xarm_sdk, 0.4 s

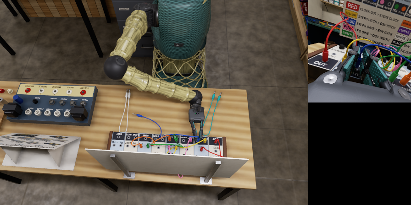R 788 123 935, 100 9 -1, 9 -100 0, 12. Base. Camera 1233 19 2160, -46 -10 -88, -8 99 -7
arm.set_servo_cartesian([788.4, 123.4, 935.5, -163.3, -89.1, -11.7])
arm.set_gripper_position(92)
base.move(0.0, 0.0, 0.0)

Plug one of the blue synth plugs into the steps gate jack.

arm.set_servo_cartesian([788.6, 123.1, 919.8, -177.0, -88.4, 2.1])
arm.set_gripper_position(3)
base.move(0.0, 0.1, 0.0)
